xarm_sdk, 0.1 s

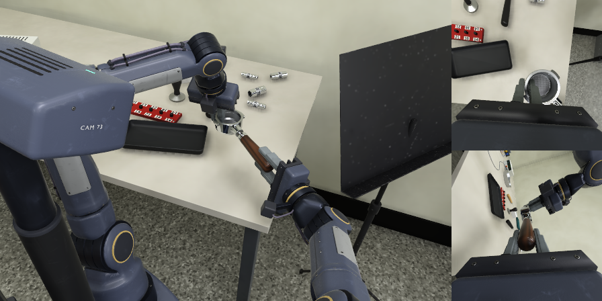R 429 115 183, 10 100 0, 15 -1 99, 29. L 425 294 189, 29 21 -93, 60 -80 1, 9. Base. Camera -17 -347 761, 45 60 -66, 83 -56 4
right.set_servo_cartesian([429.5, 114.9, 182.6, 90.1, -8.5, 174.4])
right.set_gripper_position(224)
left.set_servo_cartesian([425.2, 294.0, 189.4, 179.5, -21.2, 36.8])
left.set_gripper_position(72)
base.move(0.0, 0.0, 0.0)

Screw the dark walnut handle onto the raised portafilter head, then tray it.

right.set_servo_cartesian([428.3, 116.3, 183.6, 90.0, -34.8, 174.4])
right.set_gripper_position(0)
left.set_servo_cartesian([425.5, 294.0, 190.0, 179.4, -21.5, 37.8])
left.set_gripper_position(0)
